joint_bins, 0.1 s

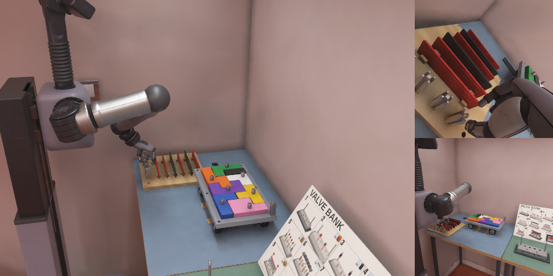R joints 104 -2 56 128 -128 -81 140, 316 87 75, 0 -1 -100, 100 1 0, 15, tips 13 20 104, 12 59 105, 5 37 62, -8 34 55. Torso joints 815. Base. Camera 232 -1395 873, 20 88 -42, 98 -22 1

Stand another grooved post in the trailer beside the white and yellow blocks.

128 128 128 127 128 128 128 46 128 128 128 128 128 128 128 128 128 128 128 128 128 128 128 128
